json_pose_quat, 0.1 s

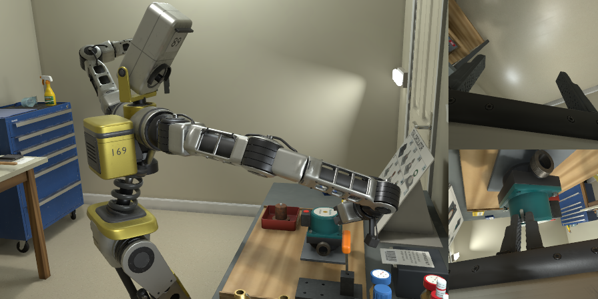R 378 -527 124, 19 79 -59, -97 23 0, 9. L 311 448 404, 0 0 -100, 0 100 0, 110. Base. Camera -445 -1285 615, 51 82 -25, 85 -53 -4
{"right": {"position": [0.378, -0.527, 0.124], "rotation": [0.357, -0.555, 0.697, 0.281], "gripper": 0.009}, "left": {"position": [0.311, 0.448, 0.404], "rotation": [0.000, 0.002, -1.000, 0.000], "gripper": 0.110}, "base": [0.000, 0.000, 0.000]}

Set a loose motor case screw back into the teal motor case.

{"right": {"position": [0.378, -0.527, 0.115], "rotation": [0.357, -0.552, 0.698, 0.282], "gripper": 0.006}, "base": [0.000, 0.000, 0.001]}
